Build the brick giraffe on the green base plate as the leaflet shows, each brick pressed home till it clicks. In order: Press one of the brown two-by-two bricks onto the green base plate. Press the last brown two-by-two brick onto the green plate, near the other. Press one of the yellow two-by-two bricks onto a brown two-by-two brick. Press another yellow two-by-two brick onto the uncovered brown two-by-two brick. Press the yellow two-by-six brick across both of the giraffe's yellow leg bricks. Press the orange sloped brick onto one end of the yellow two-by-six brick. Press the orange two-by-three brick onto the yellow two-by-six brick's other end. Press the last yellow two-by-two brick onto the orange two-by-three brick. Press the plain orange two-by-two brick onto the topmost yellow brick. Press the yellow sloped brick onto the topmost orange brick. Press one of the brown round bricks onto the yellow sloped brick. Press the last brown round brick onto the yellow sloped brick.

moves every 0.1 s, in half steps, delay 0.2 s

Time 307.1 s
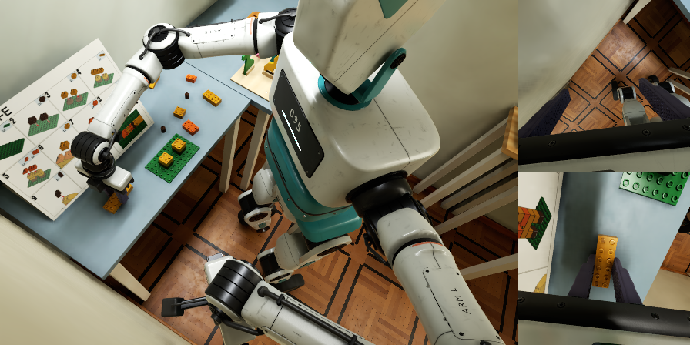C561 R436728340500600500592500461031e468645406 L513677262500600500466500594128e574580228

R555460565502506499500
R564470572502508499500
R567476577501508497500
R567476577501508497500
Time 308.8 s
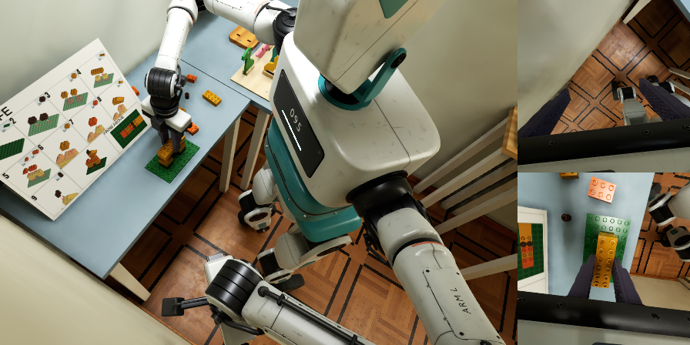C561 R470715379500600500587500450031e482636452 L513676262500600500466500594128e574580228

R502512499
R500508500
R500510500
R500522500e497502495
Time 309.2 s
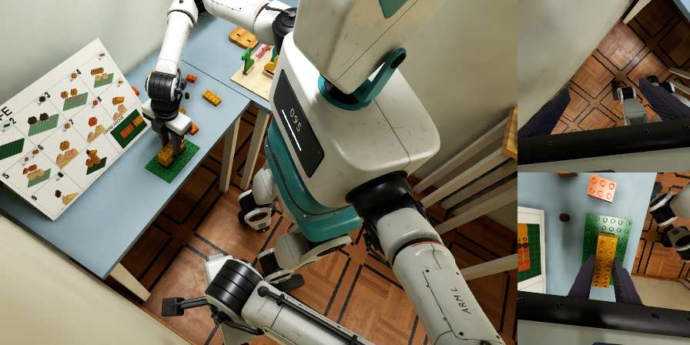C561 R470718379500600500587500450031e482637452 L513677262500600500466500594128e574580228

R500532500
R500532500
R501530502
hold
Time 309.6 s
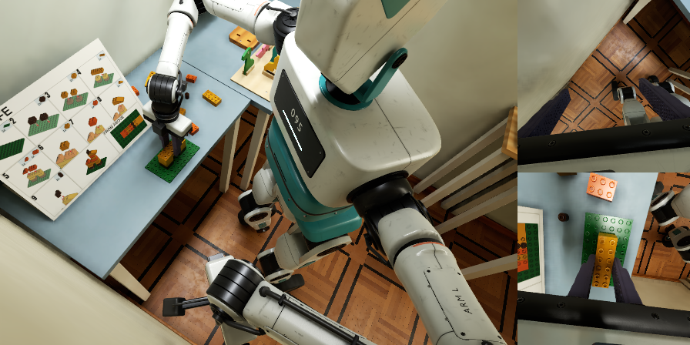C561 R470720379500600500587500450031e481637451 L513676262500600500466500594128e574580228

hold
R500534500501502502500
R500536500502502503500
R502536499
